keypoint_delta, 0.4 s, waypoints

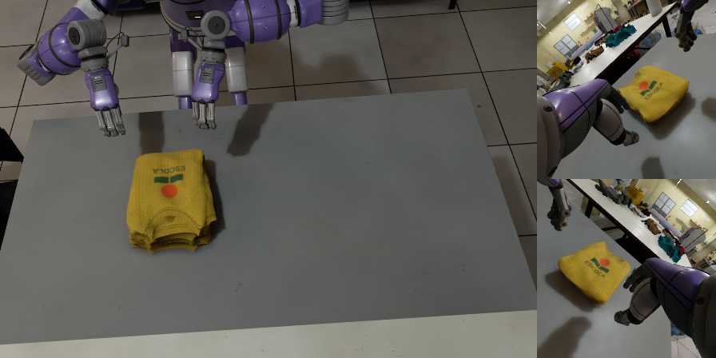R -438 1053 919, 2 100 -9, 22 -9 -97, 50, tips 15 14 125, 21 80 126, 4 80 125, -13 80 122. L -216 1052 929, -2 100 -9, 22 9 97, 49, tips 15 -15 125, 21 -79 126, 4 -79 126, -13 -80 122. Base. Camera 1237, -5 82 57, 100 6 0

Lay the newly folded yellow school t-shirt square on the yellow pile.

R471439470494496531499506504t500494500i500506500m500506500r500506499 L540440473507496533501507506t500507500i500494500m500494500r500494500 B500500500
